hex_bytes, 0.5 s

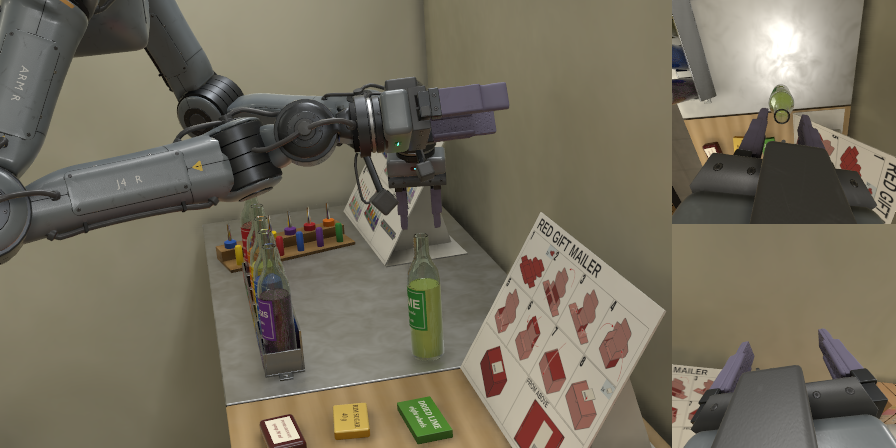R 152 244 1075, 100 -3 3, 1 -47 -88, 94. L 98 533 1567, 2 98 18, 100 -1 -9, 44. Base. Camera 788, -3 32 95, 100 9 0

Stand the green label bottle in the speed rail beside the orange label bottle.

80080080080080080000079D7F6A08800800800877800800800
